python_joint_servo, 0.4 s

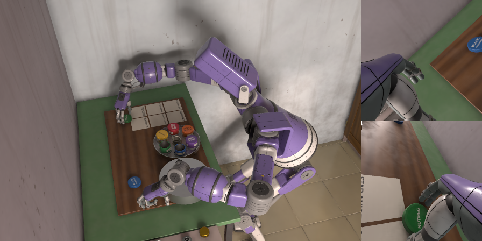R joints 111 49 -74 49 111 -71 -62, 638 -354 29, 0 0 -100, 57 82 0, 68, tips 15 5 125, 24 88 126, 6 88 125, -10 40 66. L joints 129 71 -89 107 76 -62 30, 559 301 116, 0 0 -100, -99 17 0, 79, tips 15 1 125, 24 -93 126, 6 -94 126, -10 -40 66. Torso joints 326. Base. Camera 572 1262 1396, -10 -74 -67, -98 18 -5
right.servo_j([1.931, 0.863, -1.283, 0.859, 1.944, -1.232, -1.088])
right.gripper.move(0.068)
right.move_thumb(0.015, 0.005, 0.125)
right.move_index(0.024, 0.088, 0.126)
right.move_middle(0.006, 0.088, 0.125)
right.move_ring(-0.010, 0.040, 0.066)
left.servo_j([2.243, 1.244, -1.554, 1.867, 1.331, -1.089, 0.516])
left.gripper.move(0.079)
left.move_thumb(0.015, 0.001, 0.125)
left.move_index(0.024, -0.093, 0.126)
left.move_middle(0.006, -0.094, 0.126)
left.move_ring(-0.010, -0.040, 0.066)
torso.move(0.326)
base.move(0.000, 0.000, 0.000)

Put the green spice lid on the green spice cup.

right.servo_j([1.916, 0.865, -1.279, 0.862, 1.946, -1.222, -1.094])
right.gripper.move(0.051)
right.move_thumb(0.015, 0.008, 0.125)
right.move_index(0.024, 0.076, 0.126)
right.move_middle(0.006, 0.080, 0.125)
